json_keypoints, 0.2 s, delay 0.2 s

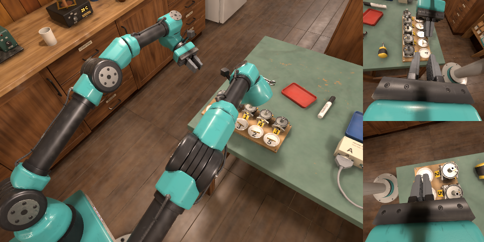R 783 91 964, -12 72 -68, 98 20 4, 4. L 801 250 1026, -1 -92 -39, -100 0 1, 18. Camera 293 -331 1692, 33 50 -80, 75 -65 -9
{"right": {"points": [796.5, 4.0, 1046.0, 770.9, 88.4, 963.7, 794.1, 93.0, 964.7]}, "left": {"points": [802.1, 360.5, 1072.4, 782.1, 250.0, 1025.9, 820.6, 249.9, 1025.5]}}

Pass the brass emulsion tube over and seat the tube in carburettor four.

{"right": {"points": [798.1, -49.3, 1054.3, 780.6, 57.0, 1000.4, 800.5, 58.7, 1001.1]}, "left": {"points": [800.8, 268.0, 1073.4, 780.9, 157.6, 1026.8, 819.4, 157.5, 1026.5]}}
